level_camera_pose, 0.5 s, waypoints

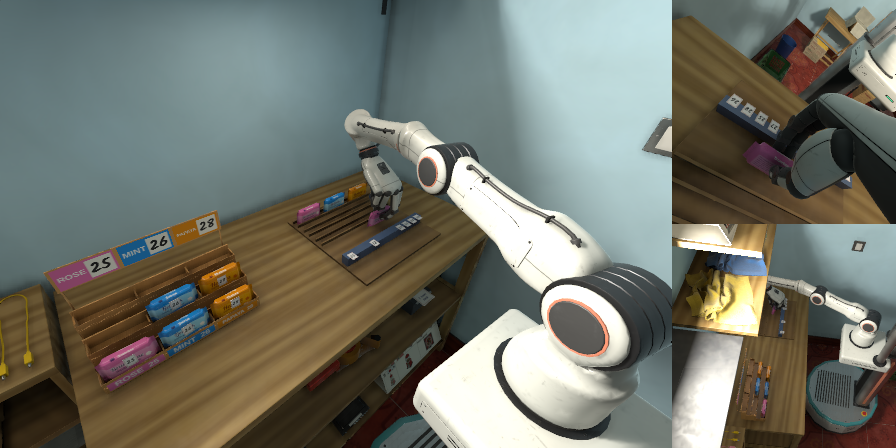R 178 590 900, -5 100 5, 65 8 -76, 18, tips 21 45 176, 33 84 178, 9 84 178, -14 61 79, -31 60 72. Base. Camera 1493, 2 59 81, 100 -4 0
R544648475495600505565508424018t500500500i500500500m500500500r500500500l500500500 B500500500

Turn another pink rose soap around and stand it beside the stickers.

R545648475495600505565508424003t501508498i499495499m500497499l501500500
